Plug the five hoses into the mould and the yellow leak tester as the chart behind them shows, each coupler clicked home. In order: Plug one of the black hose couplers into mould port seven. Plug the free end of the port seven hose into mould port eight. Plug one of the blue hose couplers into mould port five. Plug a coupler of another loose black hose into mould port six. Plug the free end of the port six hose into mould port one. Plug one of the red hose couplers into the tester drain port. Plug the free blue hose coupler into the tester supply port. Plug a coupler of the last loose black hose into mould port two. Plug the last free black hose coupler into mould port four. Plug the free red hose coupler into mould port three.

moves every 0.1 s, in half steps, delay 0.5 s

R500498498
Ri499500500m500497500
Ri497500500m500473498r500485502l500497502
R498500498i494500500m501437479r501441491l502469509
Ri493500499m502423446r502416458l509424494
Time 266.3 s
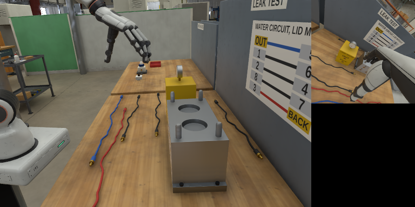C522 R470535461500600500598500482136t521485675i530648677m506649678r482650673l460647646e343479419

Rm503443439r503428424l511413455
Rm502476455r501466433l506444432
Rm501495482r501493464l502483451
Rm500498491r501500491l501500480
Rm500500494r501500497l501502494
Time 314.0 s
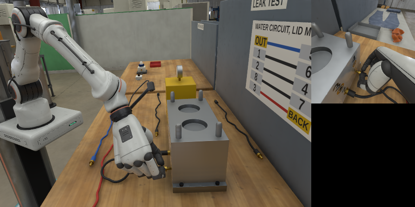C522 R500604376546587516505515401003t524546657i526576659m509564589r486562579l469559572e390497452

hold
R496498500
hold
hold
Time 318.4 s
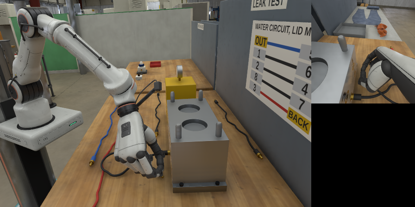C522 R499604376549587501476515404000t525554653i528572655m510564589r486561579l468559572e393497455

R416454537494496516500i499504500
R402482559491492524500m500500503r500500503l501500503
R396510571491492528500m500501502
R406536568491492528500t500501500l501500501
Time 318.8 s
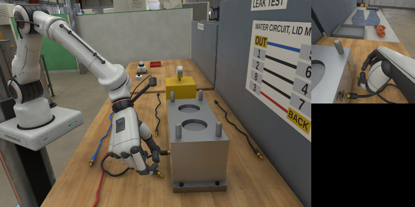C522 R493597376550587501476515404004t524548654i526582656m509564595r486559584l469557576e386491459

R426554555493494523500
R453560537497496517500
R481558516
R495544503
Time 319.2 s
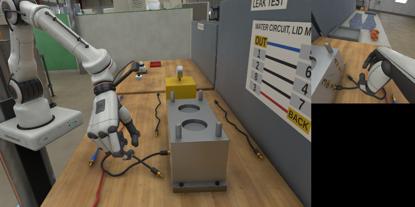C522 R474590385539592498478507403009t524545655i525589657m509561604r486558593l470555584e372483469

R497522499
R498504501i500499500
hold
hold
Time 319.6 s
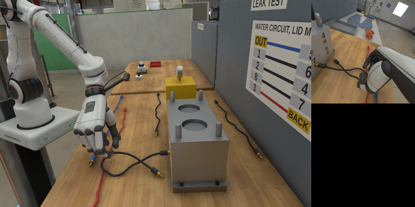C522 R460601395526596494481499402008t524546655i525589657m509562605r486558593l470555585e371482471

Ri500499500
R501496502i500498500
R509488505
R520486510500498500500
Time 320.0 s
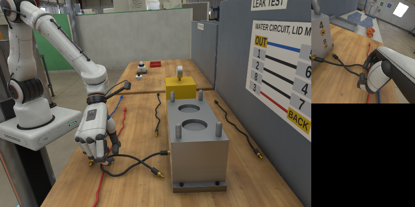C522 R460606395525597495481500402008t524546655i525589657m509562605r486558594l470555585e373483470

R533492513500490500500
R535502512500486500500
R521514508499490498500
R504522503
R496522500
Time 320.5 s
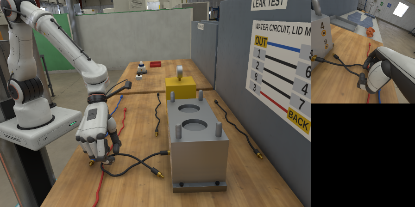C522 R462605396525597495481500402008t524546655i525588657m509562605r486558594l470555585e373483471

R496516500
hold
R498500501
hold
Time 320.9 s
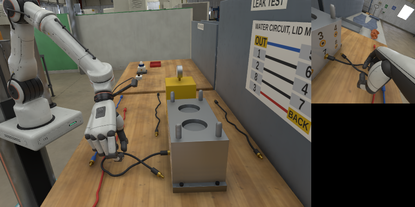C522 R468607398525597496488500401008t524546655i525587657m509562605r486558594l470555585e376484470

hold
Rt500504500i500495500
hold
Rt500504500i500494500
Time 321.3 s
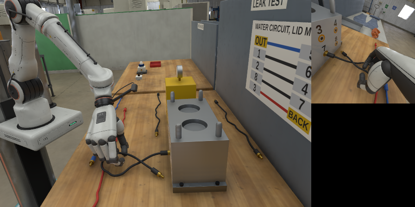C522 R467610398526596496488500401008t524546655i525587657m509562605r486558594l470555585e377485469

Rt500503500i501494499
Rt500503500i501494499
Rt500503500i501494500
Rt500504500i500495500
Rt500504500i500496500
Rt500504500
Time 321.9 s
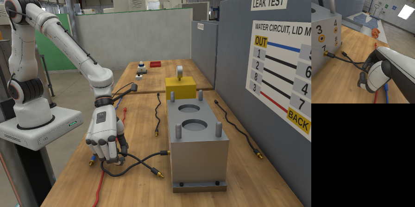C522 R467610398526596496488500401002t524550655i525583657m509562605r486558594l470555585e377485469

Rt500504500i501496499
Rt500505500i501495499
Rt500505500
Rt500505499
